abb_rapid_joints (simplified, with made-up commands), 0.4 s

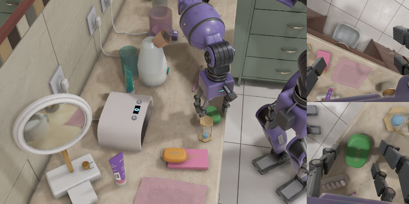R joints 114 52 -80 108 -93 82 3, 538 -2 34, 0 0 -100, 98 -20 0, 75. L joints 135 94 -87 98 108 -98 33, 573 340 259, 0 0 -100, 0 100 0, 128. Torso joints 339. Camera 1062 655 972, -29 -62 -73, -89 46 -4
T_ROB_R: MoveAbsJ [113.5,52.3,-80.2,107.9,-92.8,82.3,2.9], v10, fine, tool0;
T_ROB_R: g_MoveTo 74.7;
T_ROB_L: MoveAbsJ [135.3,94.3,-86.8,97.5,108.0,-98.1,33.3], v10, fine, tool0;
T_ROB_L: g_MoveTo 128.0;
Set_torso [339.1];

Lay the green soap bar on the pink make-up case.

T_ROB_R: MoveAbsJ [112.5,51.9,-80.8,107.6,-94.1,81.4,2.9], v40, fine, tool0;
T_ROB_R: g_MoveTo 44.6;
